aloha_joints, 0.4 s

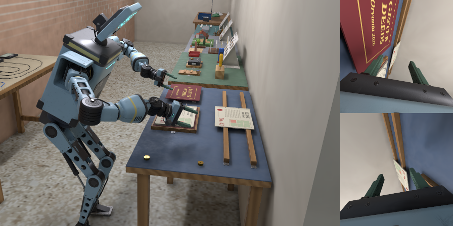R joints 95 61 -80 109 19 -32 -19, 651 -257 121, 88 31 -36, -37 -1 -93, 70. L joints 41 89 -45 138 -23 -36 15, 482 321 111, 93 -25 -26, 27 1 96, 70. Torso joints 405. Base. Camera 731 -1765 778, -12 92 -39, 99 14 4
[0.724, 1.548, -0.778, 2.407, -0.405, -0.630, 0.260, 0.64, 1.659, 1.057, -1.403, 1.895, 0.331, -0.554, -0.331, 0.64, 0.405, 0.000, 0.000, 0.000]

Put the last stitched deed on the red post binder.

[0.852, 1.859, -1.130, 2.314, -1.174, -0.505, 1.119, 0.64, 1.661, 1.057, -1.404, 1.896, 0.333, -0.557, -0.332, 0.64, 0.405, 0.000, 0.000, 0.000]
